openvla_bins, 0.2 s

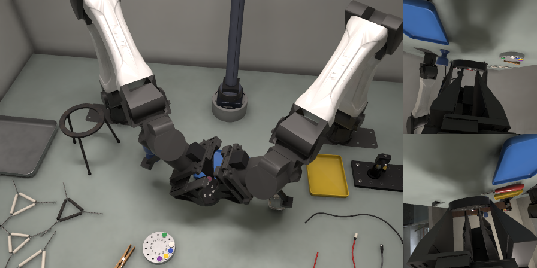R 7 121 807, 72 59 37, 29 -74 60, 69. L 41 122 792, -78 18 60, -30 73 -61, 23. Camera 769, -1 -64 -77

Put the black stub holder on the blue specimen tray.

129 128 127 127 129 127 201 138 127 114 125 126 125 80
